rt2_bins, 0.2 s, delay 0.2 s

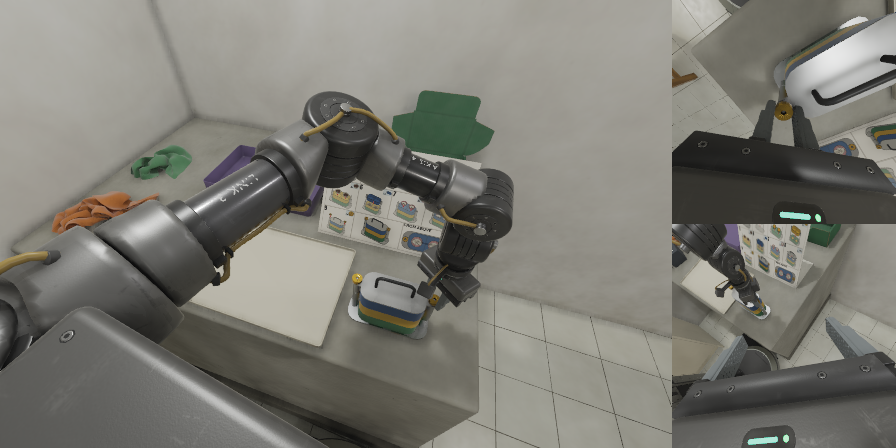R 433 -313 426, 45 55 -71, 77 -63 0, 110. L 498 -28 138, 0 0 -100, 57 82 0, 25. Base. Camera 123 34 707, 62 29 -73, 43 -90 0

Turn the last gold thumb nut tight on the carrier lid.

0 128 128 128 128 128 128 0 128 128 128 128 128 105 207 128 128 128
